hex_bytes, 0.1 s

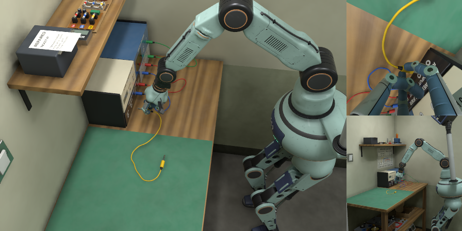R -125 1146 1034, -32 94 8, -90 -33 27, 17, tips 0 28 101, 12 1 143, -11 1 143. Base. Camera 1211, -2 75 66, 100 2 0

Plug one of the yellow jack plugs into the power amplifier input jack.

7C28248647FA8137A4FAE800800800800800800800800800800800800
